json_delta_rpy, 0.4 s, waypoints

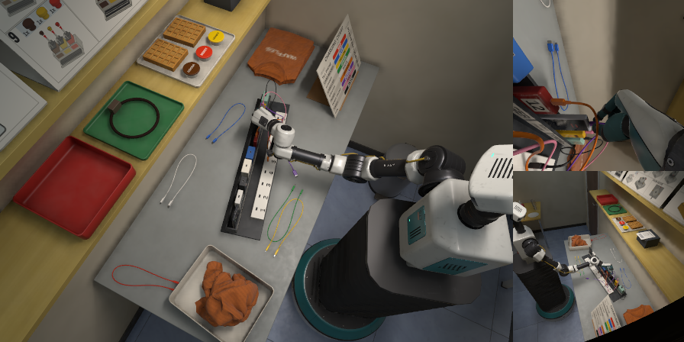R 590 -520 166, 5 -79 -61, 96 -12 24, 0, tips 12 41 124, 16 56 127, 7 45 63, -10 43 56, -22 42 51. Base. Camera 486 351 1352, 6 -45 -89, -99 -17 2

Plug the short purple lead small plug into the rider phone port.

{"arm": {"position": {"x": -0.9, "y": -1.2, "z": -1.6}, "rotation": {"roll": -0.1, "pitch": 0.5, "yaw": 0.0}, "grip": 0.02, "thumb": {"thumb_x": 0.0, "thumb_y": -7.3, "thumb_z": 0.3}, "index": {"index_x": -1.0, "index_y": 8.4, "index_z": 0.1}, "middle": {"middle_x": 0.0, "middle_y": -0.5, "middle_z": 1.0}, "ring": {"ring_x": -0.1, "ring_y": -0.5, "ring_z": 1.1}, "little": {"little_x": 0.3, "little_y": 0.0, "little_z": 0.2}}, "base": {"forward": -0.2, "left": -0.2, "turn_left": 0.0}}
